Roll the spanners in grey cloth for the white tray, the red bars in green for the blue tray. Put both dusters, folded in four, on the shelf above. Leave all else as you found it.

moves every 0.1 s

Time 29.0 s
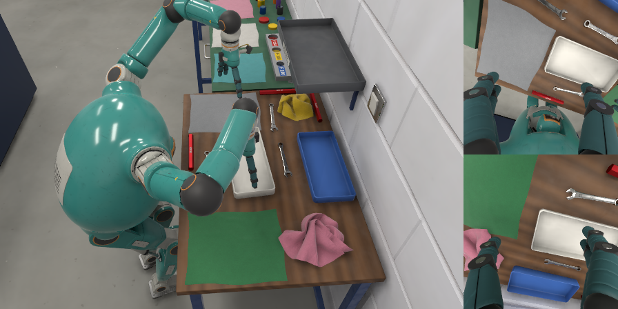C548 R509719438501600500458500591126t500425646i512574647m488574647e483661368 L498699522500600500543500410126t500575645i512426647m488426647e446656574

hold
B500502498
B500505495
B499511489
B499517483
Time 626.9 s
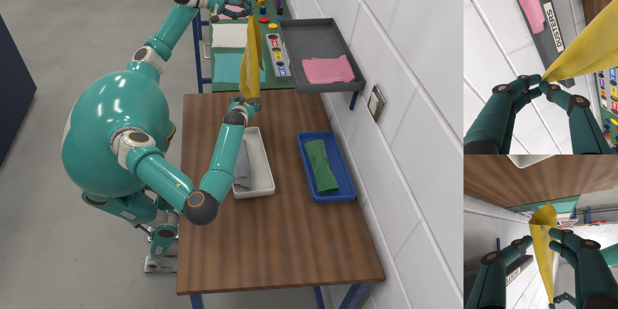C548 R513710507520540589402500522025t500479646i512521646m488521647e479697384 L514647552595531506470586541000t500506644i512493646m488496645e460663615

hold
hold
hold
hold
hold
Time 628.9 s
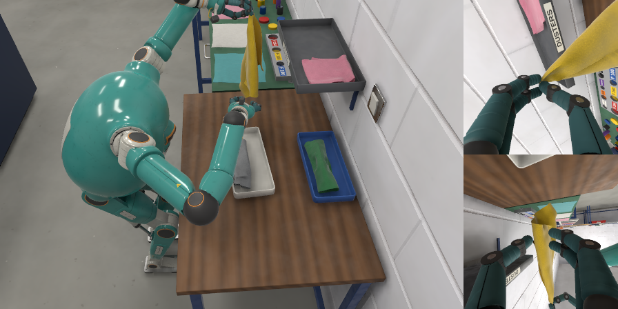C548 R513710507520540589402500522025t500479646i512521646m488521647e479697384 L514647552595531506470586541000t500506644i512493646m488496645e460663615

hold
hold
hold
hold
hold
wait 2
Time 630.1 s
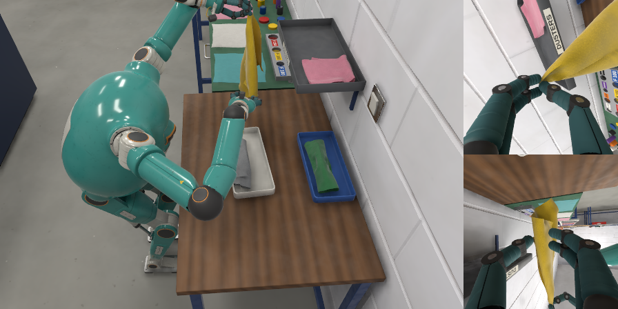C548 R514707510521540589402503522023t500480646i512521646m488520646e483696387 L513647552595531499472586543000t500506644i512493646m488496645e457665618

R502490511500500497500i500499500 L497500500500505500500
R502490511500500497500 L497500500500505500500
R503490510500500497500 L497500500500505500500
R503490510499500498500 L497500501500505500500
R502490510499500498500 L497500501499506500500
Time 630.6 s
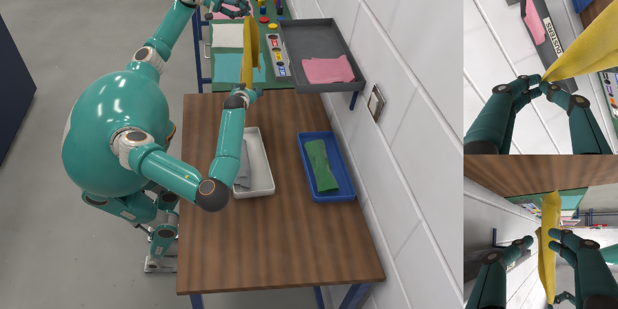C548 R516701516523540589403508521023t500480646i512520646m488520646e487694393 L511647552595531490477586545000t500506644i512493646m488496645e454668622

R502490510500500497500 L497500501500506500500
R502490510500500497500 L496500500500505500500
R502490511500500497500e506493510 L497501500500505500500
R503490511500500497500t500501500e506493510 L497500500500505500500
R503490510500500497500t500501500m500499500e505493510 L497500501500506500500
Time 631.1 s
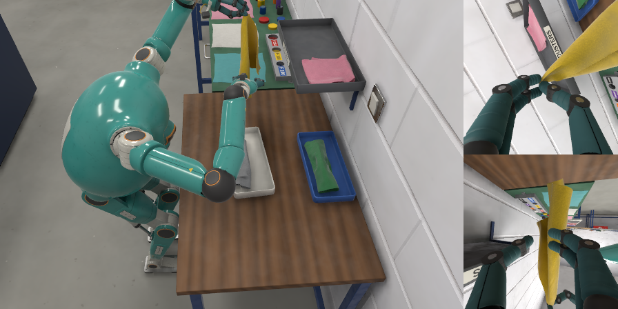C548 R517696522525539589403514521023t500480646i512520646m488520646e491691398 L509647552593531481482586547000t500506644i512493646m488496645e449670625

R502490510499500497500t500501500 L497500501500506500500
R502491510t500499500 L497500500500505500500
R502491509500500498500t500499500 L498499500500504500500
R501495505 L499500500
L500500500500501500500
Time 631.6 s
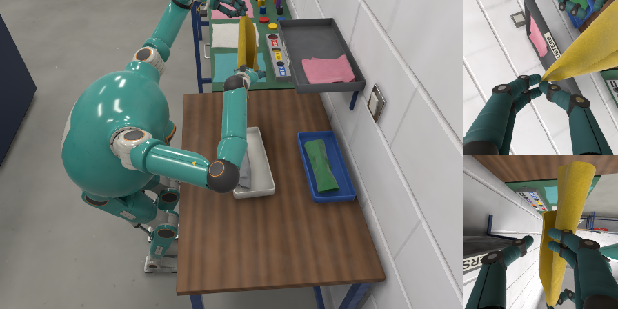C548 R518691526526538589404517521022t500480646i512520646m488519646e493688403 L508647552591531473485586549000t500506644i512493646m488496645e446673628

L500500500
hold
hold
hold
hold
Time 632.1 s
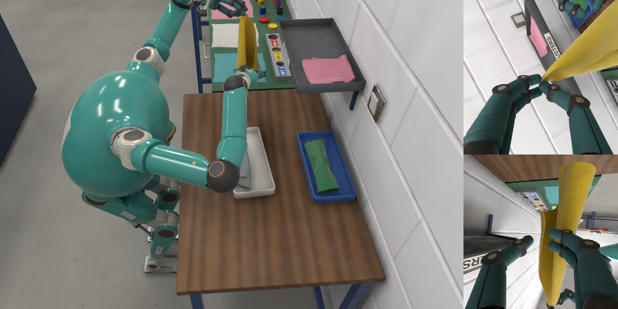C548 R518691526526538589404517521023t500479646i512520646m488519646e493688403 L508647552591531473486586549000t500506644i512493646m488496645e446673628

hold
hold
hold
hold
hold
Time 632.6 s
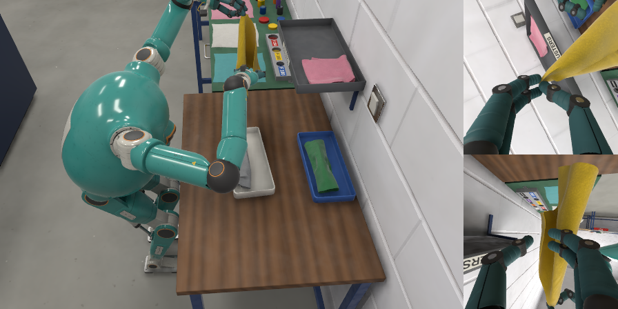C548 R518691526526538589404517521023t500479646i512520646m488519646e493688403 L508647552591531473486586549000t500506644i512493646m488496645e446673628

hold
hold
hold
hold
hold
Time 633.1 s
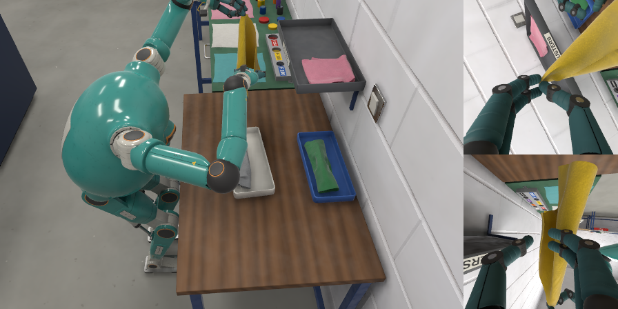C548 R518691526526538589404517521023t500479646i512520646m488519646e493688403 L508647552591531473486586549000t500506644i512493646m488496645e446673628

hold
hold
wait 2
R501502504
R503505509
R504507512
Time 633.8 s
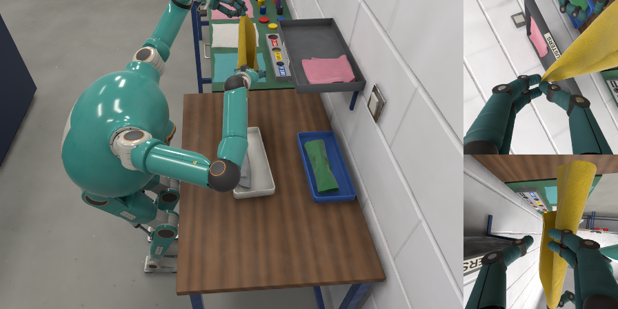C548 R519692528526538589404517521023t500479646i512520646m488519646e494689405 L508647552591531473486586549000t500506644i512493646m488496645e446673628

R503508513
R503508512
R504508512
R504507512
R503507512
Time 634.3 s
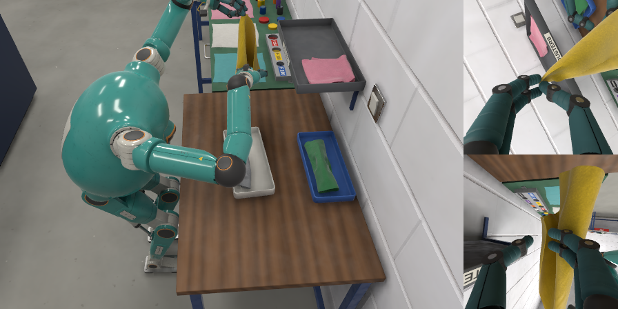C548 R521696535526538589404517521023t500479646i512520646m488519646e498691411 L508647552591531473486586549000t500506644i512493646m488496645e446673628

R502506511
R502505509
R502504508
R502504508
R502504509
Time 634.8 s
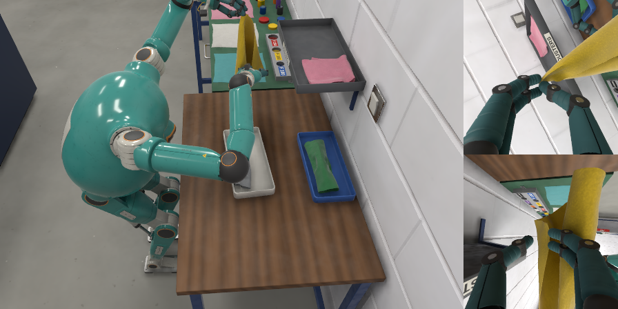C548 R522699539526538589404517521023t500479646i512520646m488519646e500693416 L508647552591531473486586549000t500506644i512493646m488496645e446673628

R501504509
R501504508
R501504508
hold
hold
